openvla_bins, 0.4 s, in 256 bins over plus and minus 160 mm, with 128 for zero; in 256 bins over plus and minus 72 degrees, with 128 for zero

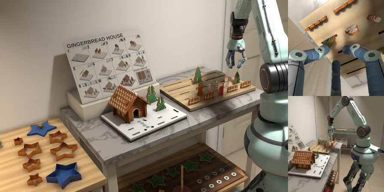R 490 -167 1735, 4 90 44, -86 -19 47, 30, tips 0 -23 147, 20 12 146, -20 12 147. Camera 1628, -5 -90 -44

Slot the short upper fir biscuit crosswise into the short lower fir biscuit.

141 136 138 128 128 128 54 128 128 128 128 128 128 128 128 128
